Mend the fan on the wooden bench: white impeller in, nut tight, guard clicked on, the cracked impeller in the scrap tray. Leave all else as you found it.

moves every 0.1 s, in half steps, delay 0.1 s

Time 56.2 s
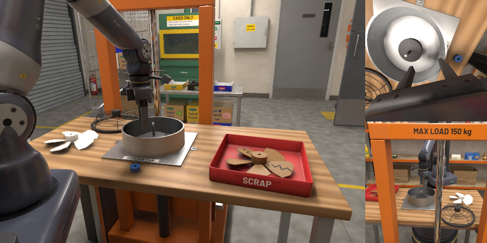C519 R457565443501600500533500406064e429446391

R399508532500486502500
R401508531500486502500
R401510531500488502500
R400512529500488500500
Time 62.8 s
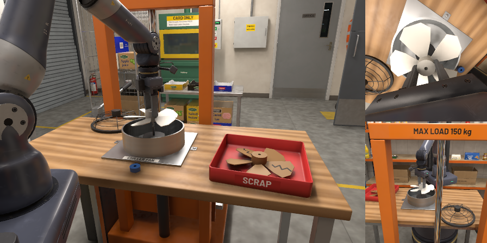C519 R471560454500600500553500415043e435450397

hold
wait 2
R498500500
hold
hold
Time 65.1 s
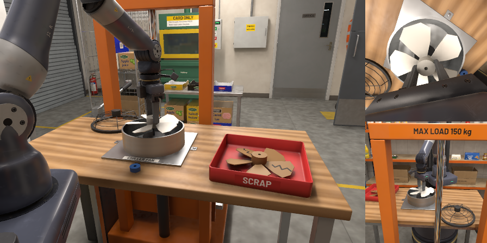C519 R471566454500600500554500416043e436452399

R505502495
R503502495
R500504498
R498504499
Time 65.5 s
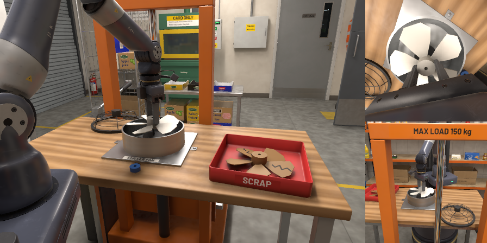C519 R471566454500600500554500416043e437452400

hold
hold
hold
R500516498
R500534498
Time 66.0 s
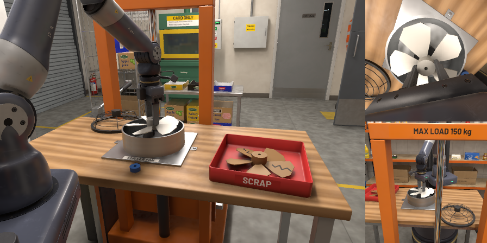C519 R471567454500600500554500416043e437453400

R500536498
R500526498
R500514498
hold
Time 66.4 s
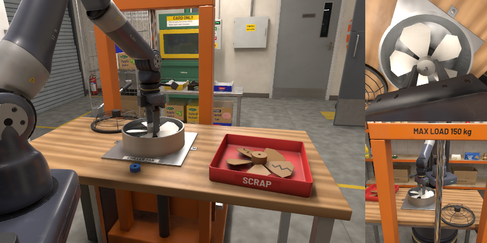C519 R471574454500600500553500416043e439455403

hold
R500500498500500500514
hold
hold
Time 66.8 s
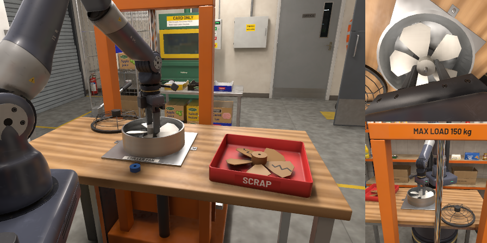C519 R471574454500600500553500416054e439455403

hold
R500482500
R498452499
R497434495
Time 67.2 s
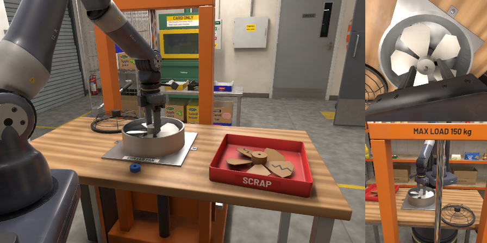C519 R471568454500600500553500416057e438453401

R496436484500504500500
R492452461500514500500
R486466429500528500500
R482482405500538500500
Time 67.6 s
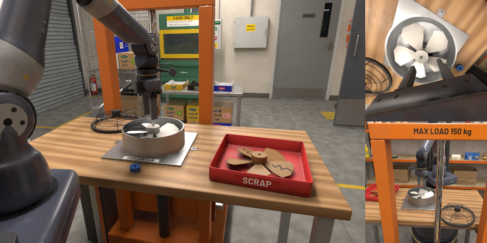C519 R469559443500600500541500409057e433447391

R480494394500542500500
R480508394500542500500
R479522398500542500500
R480542404500542500500
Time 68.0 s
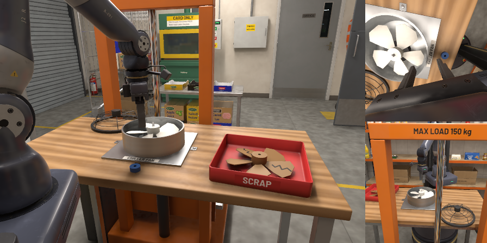C519 R464562420500600501510501400057e427441377

R483560418500540500500
R489568441498538500500
R493568465498532500500
R499550486500520500500
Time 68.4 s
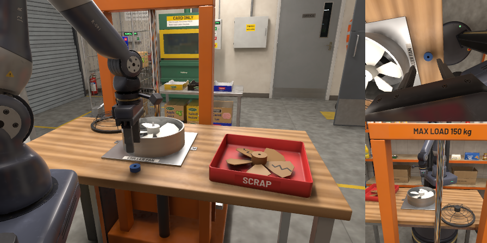C519 R462574410500600500486500401057e432443379

R499522496500508500500
hold
hold
hold
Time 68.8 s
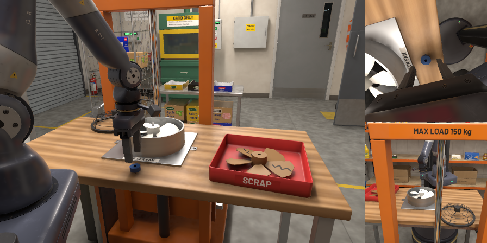C519 R462577409500600500482500402057e434444381

hold
hold
R502500501
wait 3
R498526500
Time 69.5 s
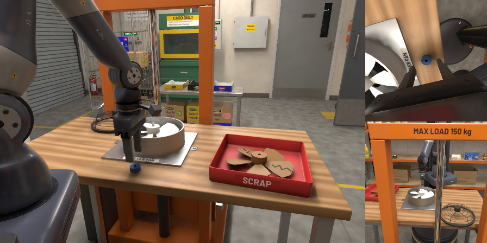C519 R462577409500600500482500402057e434444381

R498550500
R500554500
R500542500
R500524500
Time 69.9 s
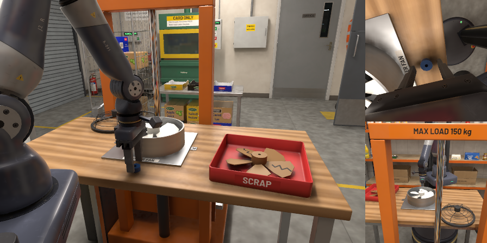C519 R462588409500600500482500402057e442449389

hold
hold
hold
R500500500500500500460
R500500500500500500460
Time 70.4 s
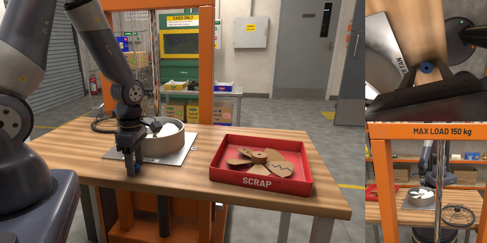C519 R462588410500600500482500402057e442449390

R500500500500500500460
R500498500500500500460
R500498500500500500463
hold
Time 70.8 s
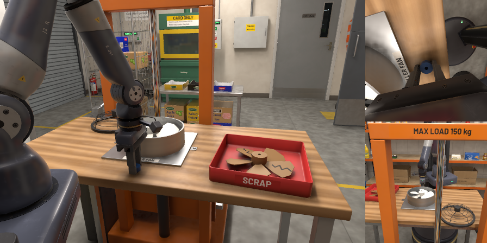C519 R462588410500600500482500402031e442449390

R500496498
R498472499
R498442500500498500500
R500420510500490500500
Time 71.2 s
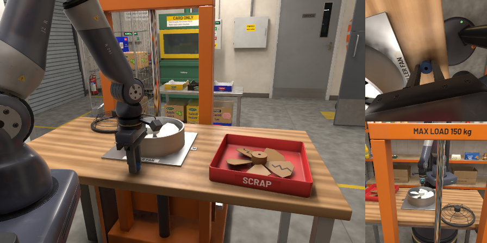C519 R462584410500600500483500402030e437446385

R504414524500480500500
R509420545500466500500
R512434565498454500500
R516452579498450500500
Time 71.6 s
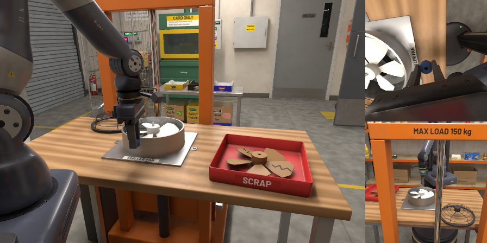C519 R463567417500600500502500400030e428442378

R518464588500450500500
R519480592502452500500
R518488597502450500500
R518500595500450500500
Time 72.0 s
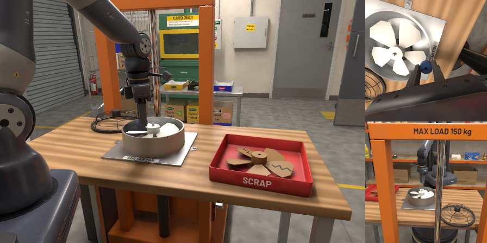C519 R468560439500600500543500410030e431445387

R519510590500452500500
R515520568500464500500
R509524543502476500500
R504516517502488500500
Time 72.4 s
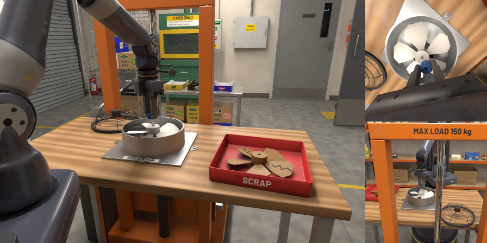C519 R471563453500600499565499424030e436451398

hold
hold
hold
hold
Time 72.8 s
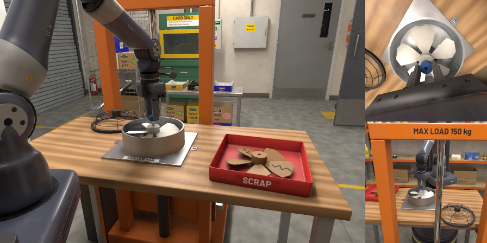C519 R471564454500600500568500426030e436451399

hold
R500498498
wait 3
R500504498
R500510498
R500520500
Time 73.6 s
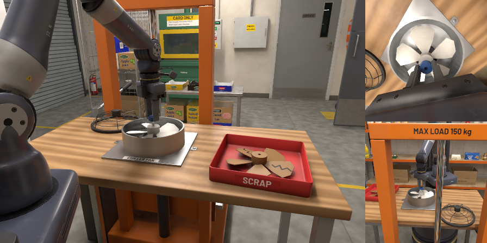C519 R471565454500600500568500426030e437452399

R500526500
R500518498
R500504498
hold
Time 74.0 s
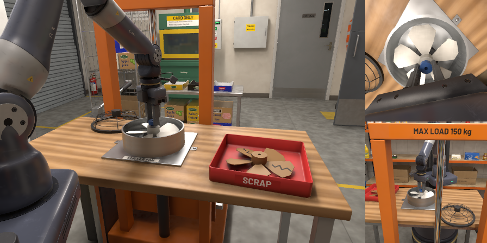C519 R471569454500600500568500426030e438453401

hold
R500502498500542500500
R500502498500586500500
R500502498502604500500
R500502498502604500500
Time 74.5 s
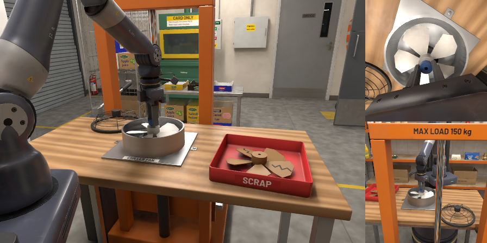C519 R471569454500600500533500406030e438453401

R500502498502604500500
R500502498502604500500
R500502498502604500500
R500502498502604500500
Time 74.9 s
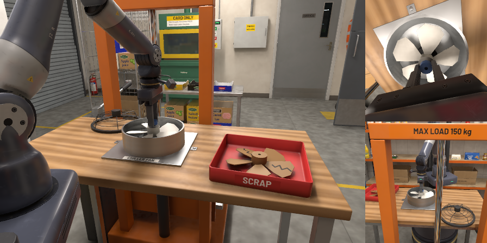C519 R471569454500600499458500409030e438453401

R500502498502602500500
R500502500502604500500
R500502500502604500500
R500502500502604500500
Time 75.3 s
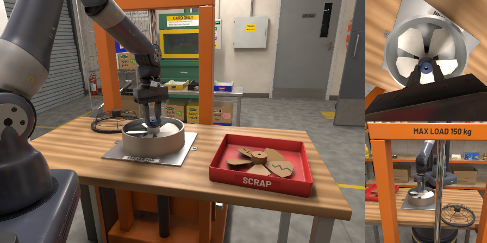C519 R471569454500600499404499472030e438453401

R500502500504604499500
R500502500504606499500
R500502500502606500500
R500502500502606500500
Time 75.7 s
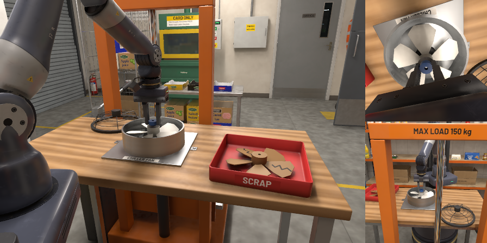C519 R471569454500600500408500538030e438453401

R500502500502604500500
R500502500502606500500
R500502500502604500500
R500502500502604500500
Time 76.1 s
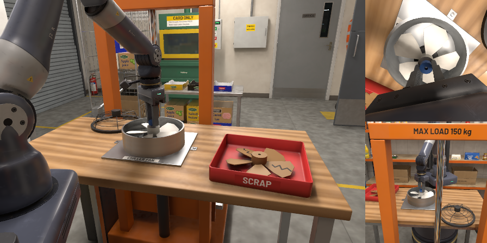C519 R471569454500600500461500592030e438453401

R500502500502604500500
R500502500502604500500
R500502498502604500500
R500502498502604500500
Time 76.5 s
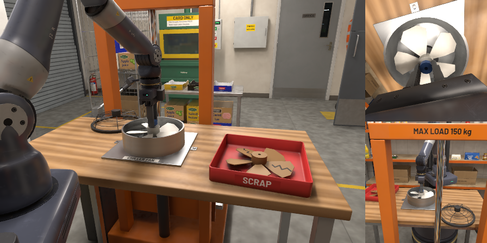C519 R471569454499600500536501593030e438453401

R500502498502604500500
R500502498501604498500
R500502498501604498500
R500502498502604500500
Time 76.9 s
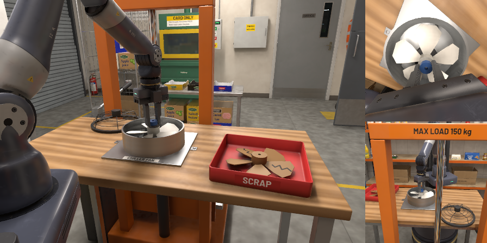C519 R471569454499600500590501543030e438453401

R500502498502604500500
R500502498501598498500
R500502498501562498500
hold
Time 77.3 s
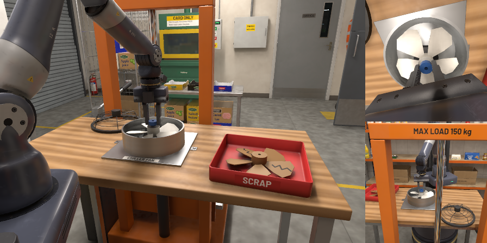C519 R471569454500600500596500473030e438453401

hold
R500502498501502498500
hold
hold
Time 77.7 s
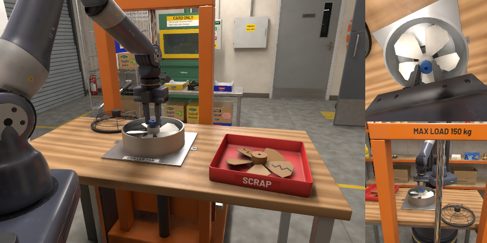C519 R471569454500600500595500469030e438453401

R500502498500500500511
hold
hold
hold
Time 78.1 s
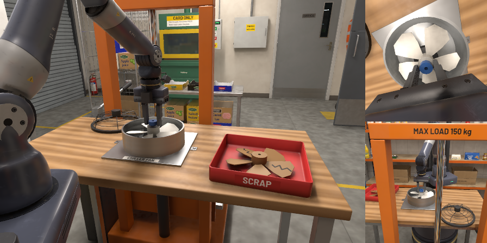C519 R471570454499600500595501469041e438453401

R500498498501492498500
R500498498500456498500
R500498498500418500500
R500498500500398500500
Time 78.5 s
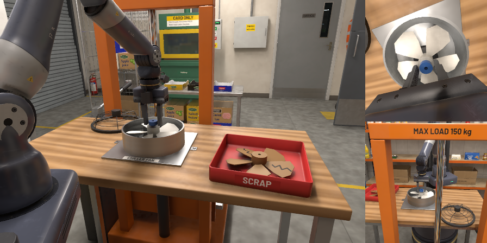C519 R471569454500600500600500491041e438453401

R500498500500396500500
R500498500500394498500
R500498498500394498500
R500498498498394500500
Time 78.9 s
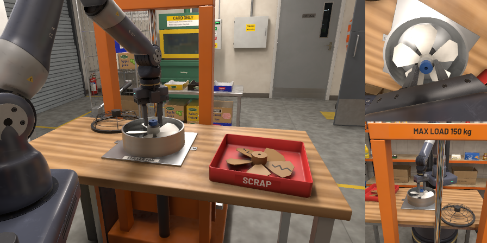C519 R471569454500600500578499563041e438453401

R500498498498394500500
R500500500500396500500
R500500500500394500500
R500500498500396498500
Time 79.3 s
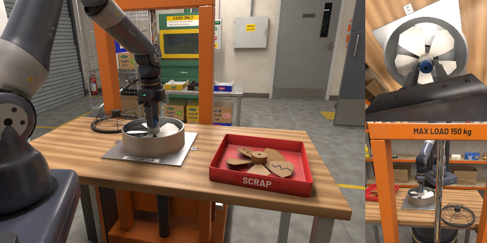C519 R471569454500600500510500599041e438453401

R500498498500394498500
R500498498500396500500
R500498500498396500500
R500500500498396499500
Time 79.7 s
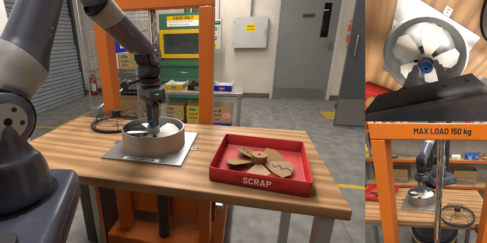C519 R471569454500600500436500577041e438453401

R498500500500396498500
R500500498500394500500
R500498498500394500500
R500498498500394500500
